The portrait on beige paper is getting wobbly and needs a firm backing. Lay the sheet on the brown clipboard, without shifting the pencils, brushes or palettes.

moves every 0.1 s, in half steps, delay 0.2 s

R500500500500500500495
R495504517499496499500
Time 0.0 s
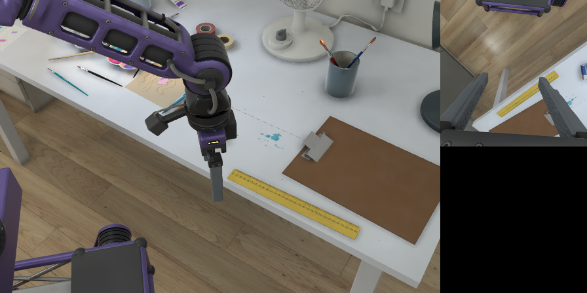C549 R489672383501600500482500598080e415564368

R489512541496490496491
R483518566491484492500
R479522581491480489493
R477524590491478489500
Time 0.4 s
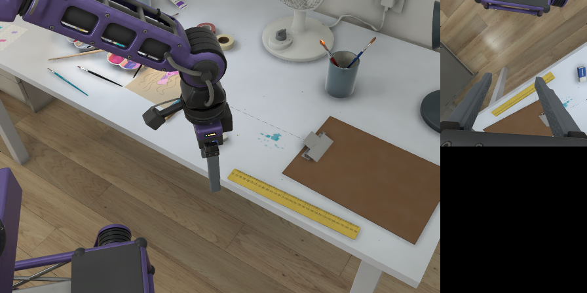C549 R487674391504600497476504597069e414564371

R475526589490476488493
R475524592490476488500
R475522594491478489492
R477524593491478489500
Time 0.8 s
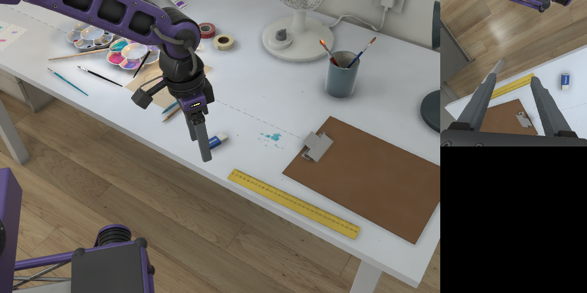C549 R481680414515598491458515589048e412565379

R477524593491478489493
R477524593490478488500
R477524593490476488493
R477524593491476489500
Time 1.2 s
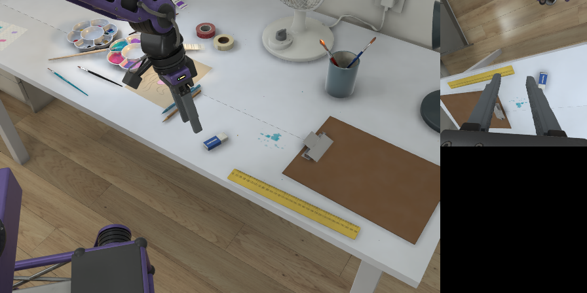C549 R476685432524596487447524581040e412569391

R475524592491478489493
R475524592491478489500
R477524593491476489493
R478524594490476488500
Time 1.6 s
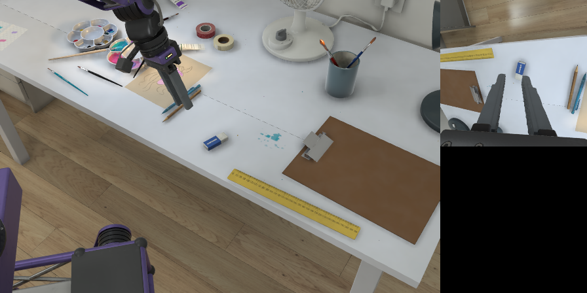C549 R470690452534593485436535569026e410576405

R475524594490478488493
R475522594491478489500
R477522593491478489496
R477524593491476489500
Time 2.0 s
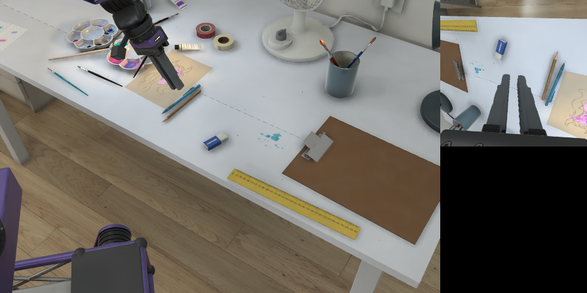C549 R465695473545588485429546554012e406587419

R477524593491476489495
R478520586491480489500
R480518574493482490500
R488512549495488493500
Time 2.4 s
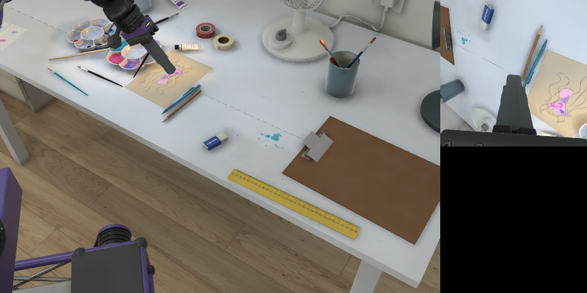C549 R459700493554583486425555538000e402600431

R495506520500494497500
hold
hold
R500502500
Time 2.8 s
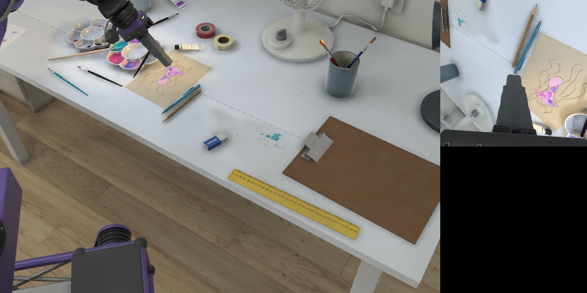C549 R457702499557581488425558532000e400605435

R497510503497494497500
R495522506495488493500
R492534509493482490500
R490540510491478489500
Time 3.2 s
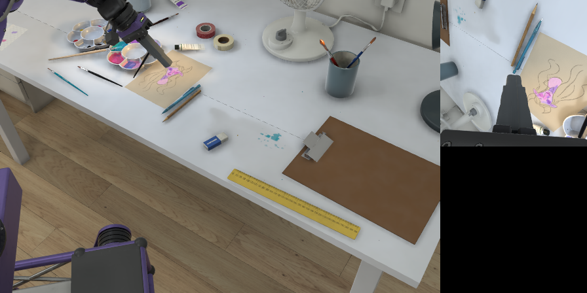C549 R457705500561579490425561526000e399606436

R488546510488476489500
R489548512490476488500
R490550510491480489500
R493548507494486492500
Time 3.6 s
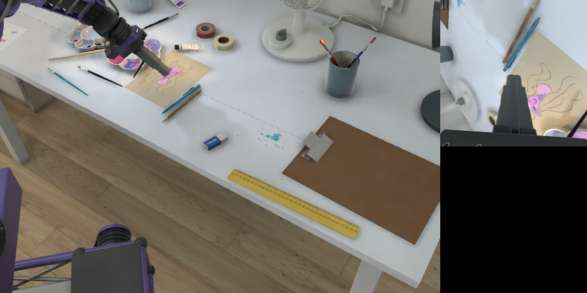C549 R455714502568573495427568510000e393612440

R497542503497492497500
R499534501
R500518500
R500506500
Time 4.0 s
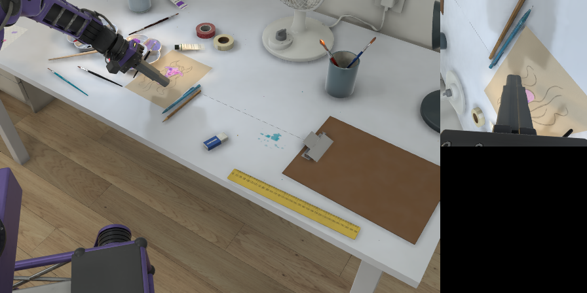C549 R454723503570571497429571503000e391619443

hold
hold
R499504499
R500506500
R500508500500500500500
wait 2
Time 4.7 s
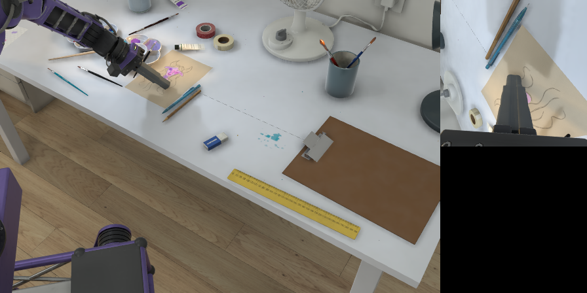C549 R454724503571571497430571503000e391620443

R491506486
R480504471
R470504456
R463504449
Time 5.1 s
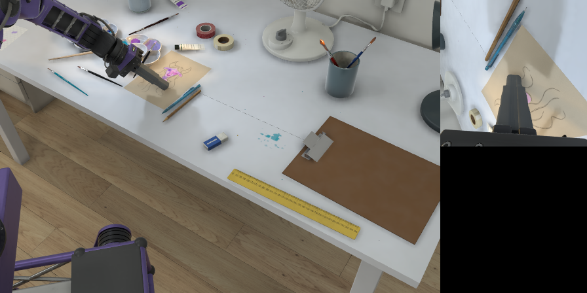C549 R452724500571571498430571503000e389617442

R457504444
R457504441
R457504441
R455504442
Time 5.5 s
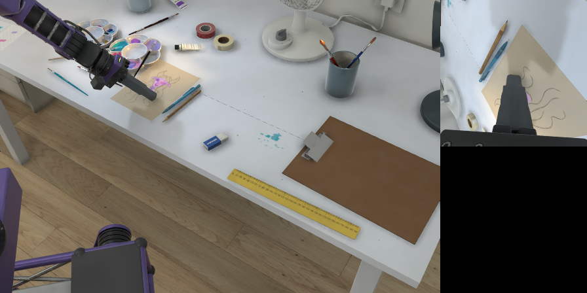C549 R443724489571571498430571503000e382609440

R455504442
R457504444
R464504453
R473504464
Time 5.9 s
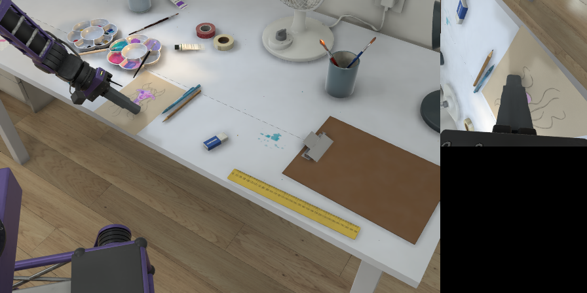C549 R434724477571571498430571503000e374603437

R485504478
hold
hold
hold
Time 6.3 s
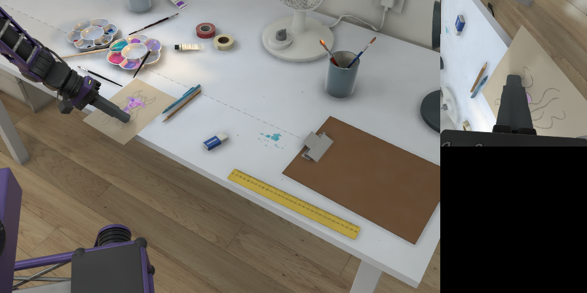C549 R430724472571571498429571503000e371601435

R494488492498500493500
R488474483499500486510
R474474478501500479507
R459484470498500473504
R445494465496500469500
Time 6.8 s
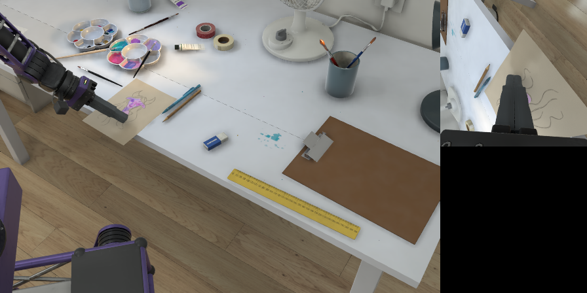C549 R428721469576565498435576503009e364601434

R445500465499500469500
R464502477499500480500e468526503
Re517504508
R501500499500502500505e534496510
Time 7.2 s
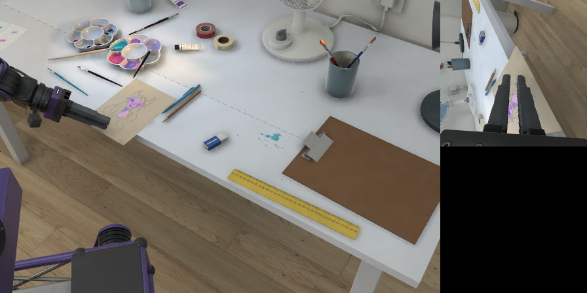C549 R417720462588548497452588502010e351608434

R484502494498500490500e492516506
R468506481498500476508
R467512483499500469500e448568509
R484518491500500467506e472578518
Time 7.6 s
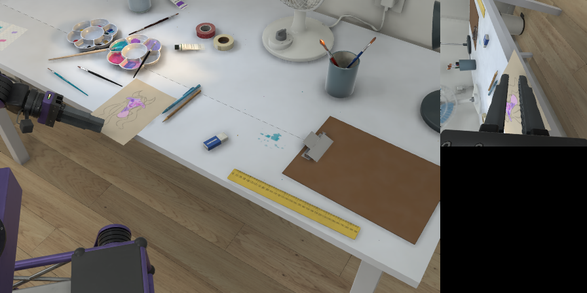C549 R415720460591542496458591501022e349612436

R496522499499500469500e484584520
R503520506497500470500e494580519
R513514518499500477500e505564515
R525508532499500486500
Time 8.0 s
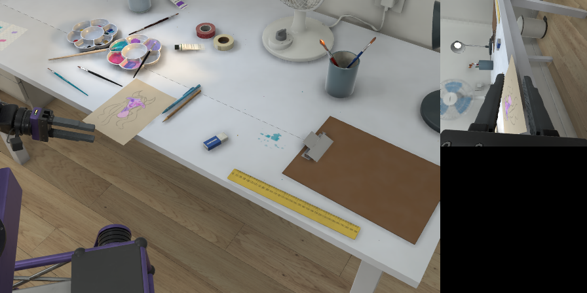C549 R411724459598519496481598501029e345629439

R528502537498498490500
R528500534500498492500
R519500523
hold
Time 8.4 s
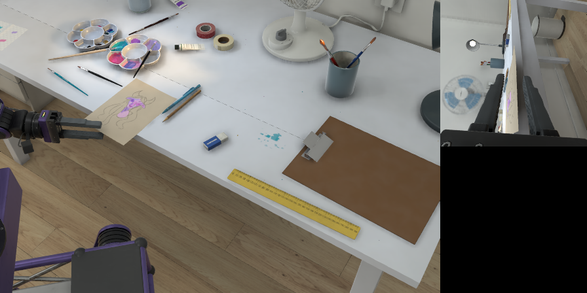C549 R416725465600508496492600500029e348637442

R500500503
R499500501500500500471
R500500500
hold
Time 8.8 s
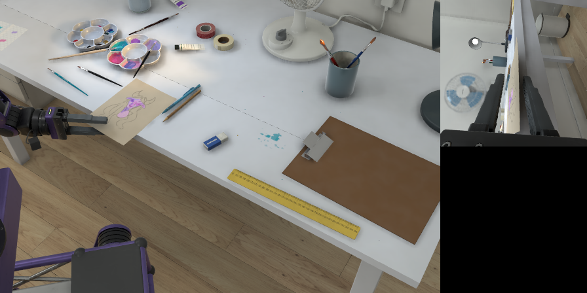C549 R418725468600507496493600500029e348638442

hold
hold
hold
R494480492
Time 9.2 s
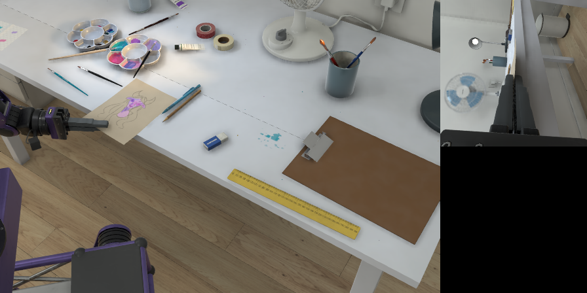C549 R418725467600507496493600500002e348638442

R488458486
R490434488
R497416494
R500406500
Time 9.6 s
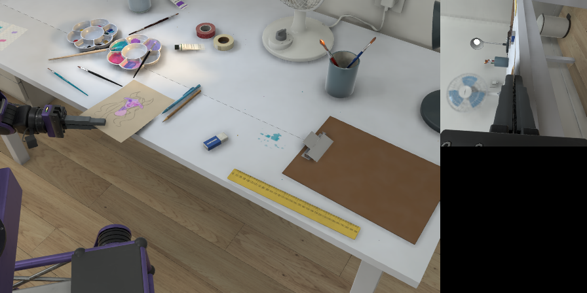C549 R416719466600507497493600500002e347629440

R503408503
R503422503
R501440501
R499468501
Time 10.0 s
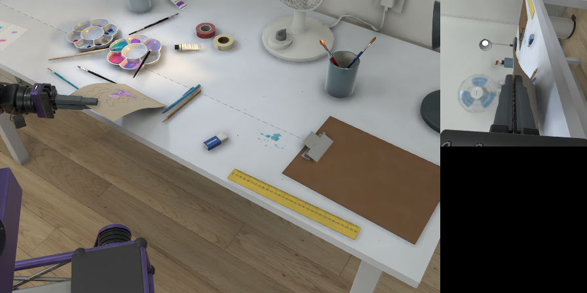C549 R417699466600507496493600500002e348612435

hold
R501500501
hold
R500500500
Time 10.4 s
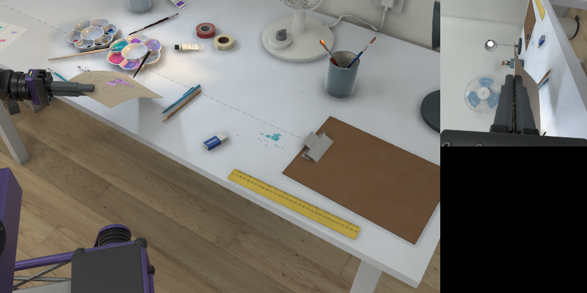C549 R417694466600507496493600500002e348609434

hold
hold
hold
hold
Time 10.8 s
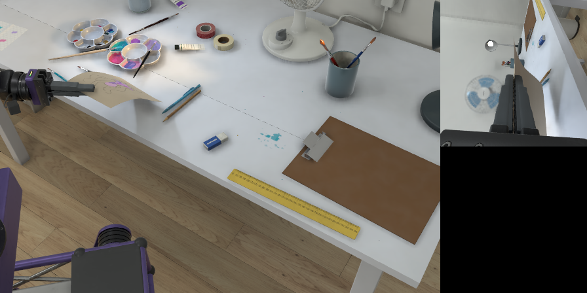C549 R417693466600507496493600500002e348609434

hold
hold
R506500500
R527500500
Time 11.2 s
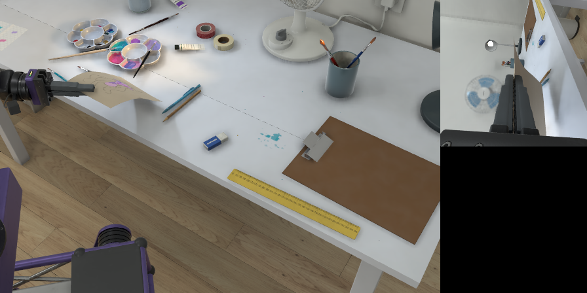C549 R417693466600507496493600500002e348609434

R551500501
R576500500
R593500499
R602500499
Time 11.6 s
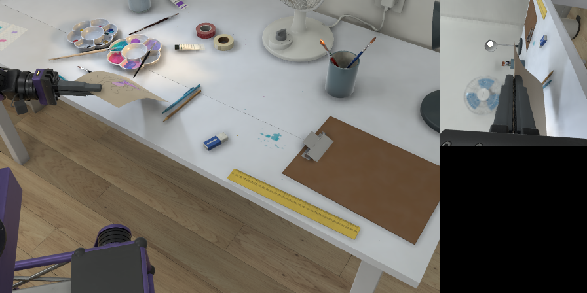C549 R425693466600507496493600500002e353609435

R603500500
R603500500
R605498499
R605498499
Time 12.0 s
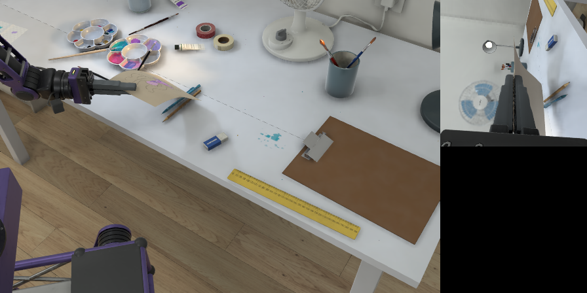C549 R447693466600507496493600500002e363610439

R605500499
R604500493
R604500487
R601498482
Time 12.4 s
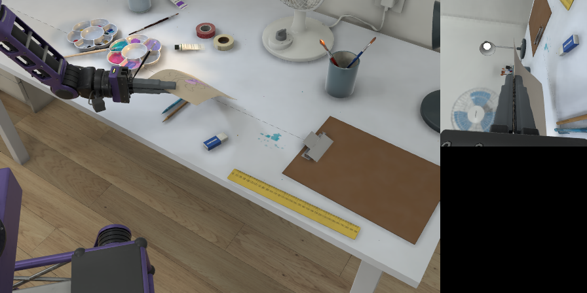C549 R471693466600507496493600500002e376613441

R601500476
R601500471
R599498466
R596498461
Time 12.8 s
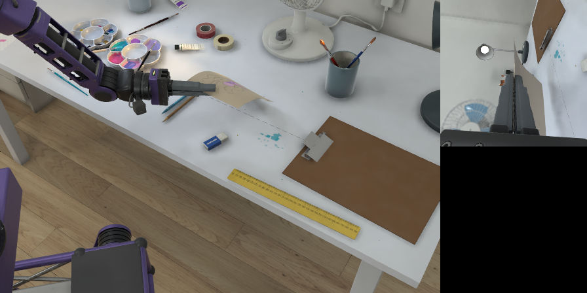C549 R494693462600506496494600500002e388617442

R594498454
R591500448
R586500443
R582500437
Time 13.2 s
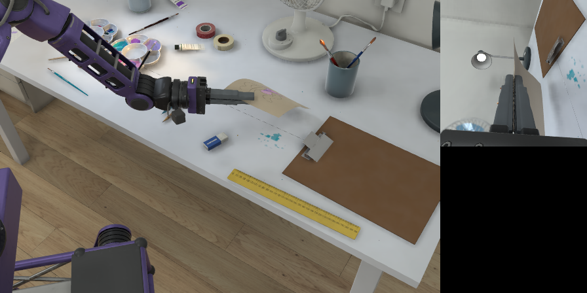C549 R518692451600506496494600500002e401620441

R581498436e555516485
R579498432e555514482
R577498429e560512476
R578500428e563510471
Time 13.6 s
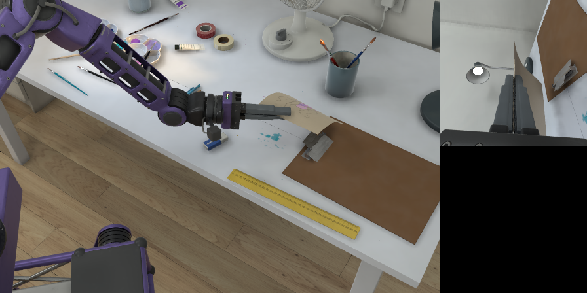C549 R534692439600506496494600500002e414623437

R577502429500498503500e562512468
R575506431499498504500
R574512435495500506500
R567530448488500510500
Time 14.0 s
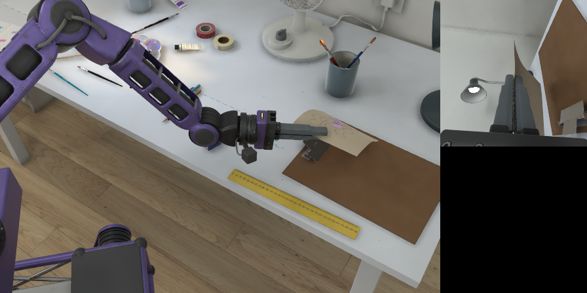C549 R551692423600507497493600500002e428626430

R558546461481498518500
R540554477477498522500e530530482
R524554489474498525500e514528494
R511548494473498527500
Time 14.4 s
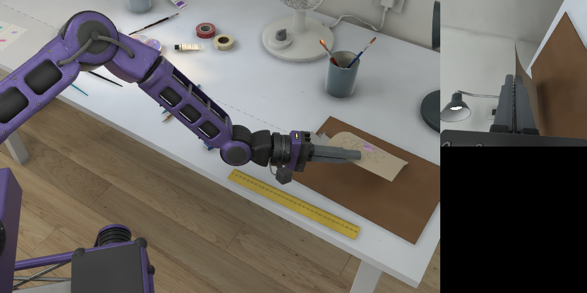C549 R566700413598517496483598489002e438632424

R504542493474500525500
R500536492474500525500
R497534494473500524500
R495530493473500524500
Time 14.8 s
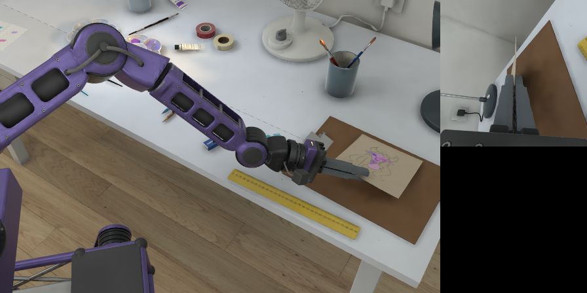C549 R568711411594534492465589470002e439637424

R494528495475500524500
R494522495480500519500
R496516496485500513500
R497510497492500506500
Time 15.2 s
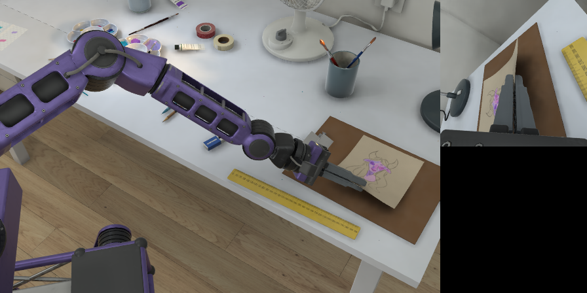C549 R567717410587547484451574453002e436644428

hold
R500500500
hold
R500500500499500501513
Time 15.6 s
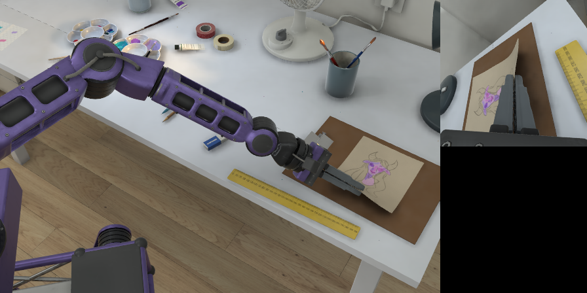C549 R567719409585550481449569449002e435647428

hold
hold
hold
R500500497
R488500483
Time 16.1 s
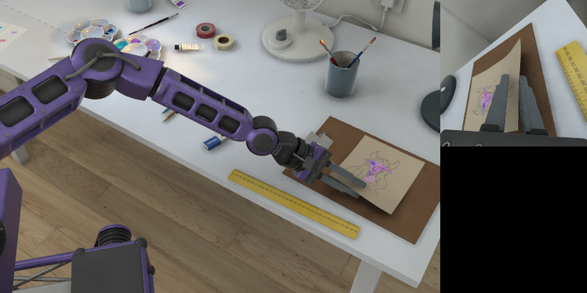C549 R567719409585550481448569449015e435647428

R476500467
R470498459
R469498460500500500512
R470480467e502438486
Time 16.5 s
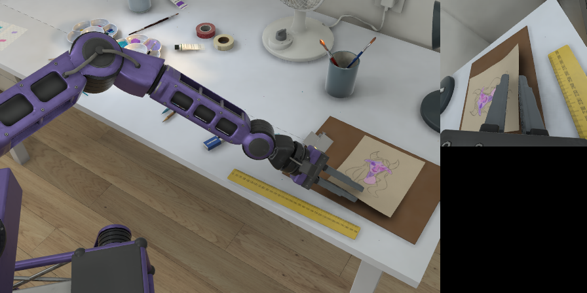C549 R563719404585550481448569449015e437638426

R475458474501500501523e495432487
R480434484
R485420489500500500519
R490426496
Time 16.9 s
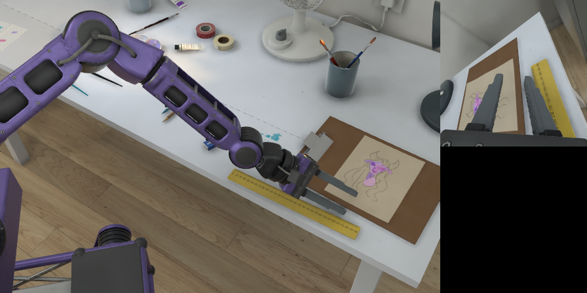C549 R557712398585550481448569449047e436623423

R493444496
R496470499
hold
hold
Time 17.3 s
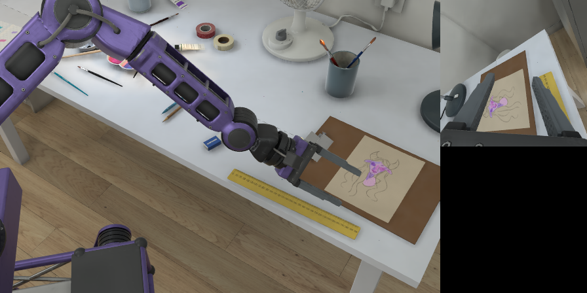C549 R555698397585550482448569449060e433612421

hold
hold
hold
hold
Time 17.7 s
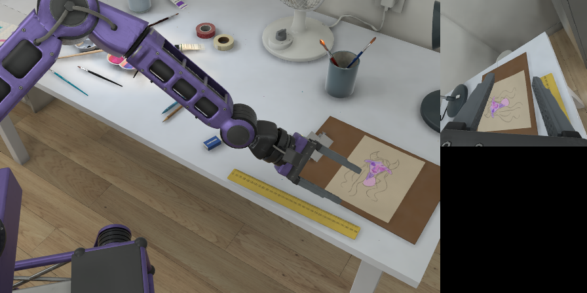C549 R555698397585550481448569449060e433612421

hold
hold
hold
hold
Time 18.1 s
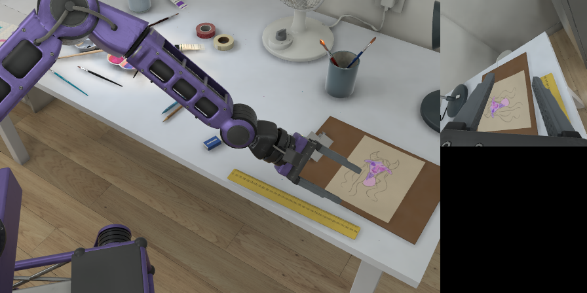C549 R555698397585550481448569449060e433612421

done
